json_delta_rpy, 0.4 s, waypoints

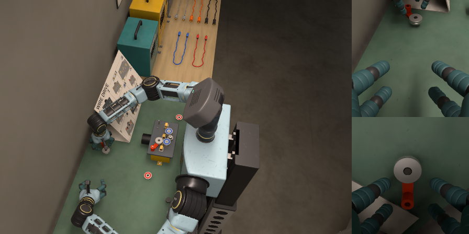R 538 -116 54, 6 -8 -100, 79 62 0, 45, tips 19 -30 131, 19 31 131, -19 30 131, -19 -31 131. L 496 118 88, 14 -78 -61, -98 -18 0, 49, tips 19 33 131, 19 -32 131, -19 -32 131, -19 32 131. Base. Camera 124 558 1349, 4 -58 -82, -99 -16 6

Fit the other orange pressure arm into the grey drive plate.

{"right": {"position": {"x": 1.1, "y": -6.9, "z": -27.1}, "rotation": {"roll": -0.2, "pitch": -0.3, "yaw": -0.9}, "thumb": {"thumb_x": 0.0, "thumb_y": -0.5, "thumb_z": 0.4}, "index": {"index_x": 0.0, "index_y": -0.1, "index_z": 0.1}, "middle": {"middle_x": 0.0, "middle_y": 0.6, "middle_z": 0.1}, "ring": {"ring_x": 0.0, "ring_y": 0.6, "ring_z": 0.5}}, "left": {"position": {"x": 0.1, "y": 0.0, "z": -0.1}, "rotation": {"roll": 0.1, "pitch": 0.0, "yaw": 0.0}, "thumb": {"thumb_x": 0.0, "thumb_y": -0.4, "thumb_z": 0.0}, "index": {"index_x": 0.0, "index_y": -0.1, "index_z": 0.0}, "middle": {"middle_x": 0.0, "middle_y": -0.6, "middle_z": 0.1}, "ring": {"ring_x": 0.0, "ring_y": -0.1, "ring_z": 0.0}}, "base": {"forward": -0.1, "left": -0.1, "turn_left": 0.0}}
